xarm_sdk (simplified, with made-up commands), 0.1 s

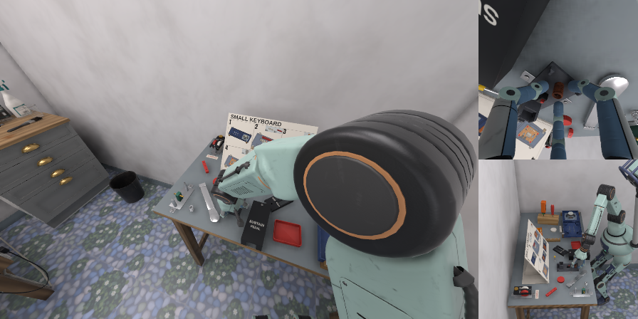R 435 240 28, 35 -2 -94, 11 99 2, 37, tips 0 -26 147, 23 13 146, -23 14 147. Base. Camera 60 210 617, 75 0 -66, 0 -100 0
arm.set_servo_cartesian([435.1, 239.9, 28.0, 178.8, 20.5, 173.5])
arm.set_gripper_position(221)
arm.move_thumb(0.0, -26.3, 146.7)
arm.move_index(22.9, 13.4, 146.4)
arm.move_middle(-22.9, 13.6, 146.8)
base.move(0.0, 0.0, 0.0)

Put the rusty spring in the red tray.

arm.set_servo_cartesian([434.9, 239.9, 27.5, 178.8, 20.5, 173.5])
arm.set_gripper_position(184)
arm.move_thumb(0.0, -21.3, 146.7)
arm.move_index(18.9, 11.4, 146.4)
arm.move_middle(-17.9, 10.6, 146.8)
base.move(-0.1, 0.1, 0.0)
